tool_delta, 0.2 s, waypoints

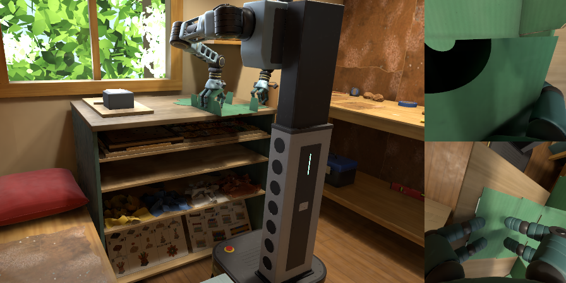R 270 316 1776, -21 93 -31, -54 -37 -76, 25, tips 19 -21 109, 19 20 109, -19 20 109, -19 -20 110. L 11 303 1621, -6 100 -3, -84 -7 -55, 75, tips 19 49 131, 19 -42 132, -19 -41 131, -19 49 131. Base. Camera 1180, 1 29 96, 100 -4 0

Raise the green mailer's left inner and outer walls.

R500500501500500500500t500500500i500500500m500500500r500500501 L500501500502501500496t500495501i500500500m500500500r500494501 B500500500
